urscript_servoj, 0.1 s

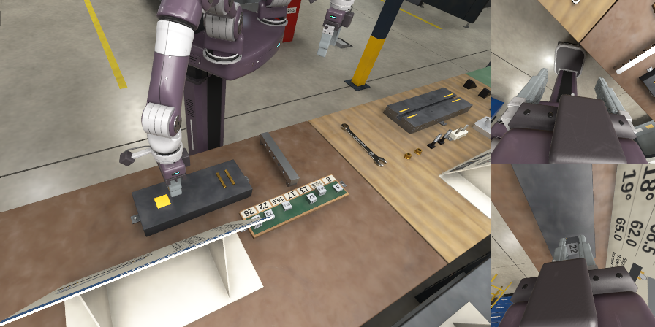R joints 72 46 12 83 1 38 -131, 202 -632 103, 1 0 -100, 85 -53 0, 23. L joints -32 8 11 108 0 53 32, 350 2 294, 0 0 -100, 0 -100 0, 94. Torso joints 792. Base. Camera 538 -946 700, -27 61 -74, 86 50 9
servoj([1.2636, 0.8108, 0.2078, 1.4552, 0.0121, 0.6662, -2.2898]) # right
rq_move(192) # right
servoj([-0.5669, 0.1329, 0.1996, 1.8774, 0.0021, 0.9323, 0.5655]) # left
rq_move(0) # left
set_torso([0.792])
set_base([0.000, 0.000, 0.0000])

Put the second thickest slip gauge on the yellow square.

servoj([1.3285, 0.8594, 0.1966, 1.4005, 0.0004, 0.6790, -2.3458]) # right
rq_move(254) # right
servoj([-0.5664, 0.1328, 0.1998, 1.8776, 0.0012, 0.9320, 0.5657]) # left
set_base([0.000, 0.000, 0.0003])
